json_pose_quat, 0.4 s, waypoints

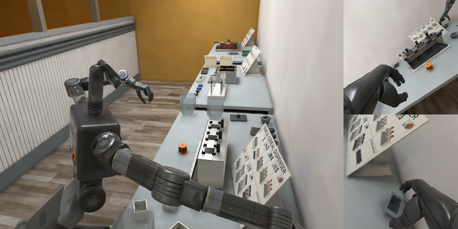R 487 -697 84, 2 0 -100, 98 20 2, 81, tips 15 -1 124, 23 95 126, 6 95 126, -10 40 66, -22 39 59. L 438 396 252, 23 -26 -94, -70 63 -34, 23, tips 15 -27 125, 23 -66 125, 6 -66 125, -10 -41 66, -22 -39 59. Base. Camera -78 -1094 831, 38 83 -40, 90 -43 -4
{"right": {"position": [0.487, -0.697, 0.084], "rotation": [0.006, 0.634, 0.774, 0.008], "gripper": 0.081, "thumb": [0.015, -0.001, 0.124], "index": [0.023, 0.095, 0.126], "middle": [0.006, 0.095, 0.126], "ring": [-0.010, 0.040, 0.066], "little": [-0.022, 0.039, 0.059]}, "left": {"position": [0.438, 0.396, 0.252], "rotation": [0.053, -0.399, 0.900, -0.166], "gripper": 0.023, "thumb": [0.015, -0.027, 0.125], "index": [0.023, -0.066, 0.125], "middle": [0.006, -0.066, 0.125], "ring": [-0.010, -0.041, 0.066], "little": [-0.022, -0.039, 0.059]}, "base": [0.000, 0.000, 0.000]}

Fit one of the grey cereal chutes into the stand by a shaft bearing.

{"right": {"position": [0.492, -0.700, 0.054], "rotation": [0.002, 0.637, 0.771, 0.006], "thumb": [0.015, -0.002, 0.124], "little": [-0.022, 0.040, 0.059]}, "left": {"position": [0.438, 0.396, 0.251], "rotation": [0.055, -0.400, 0.899, -0.169], "gripper": 0.024, "index": [0.023, -0.066, 0.126], "ring": [-0.010, -0.041, 0.065]}}
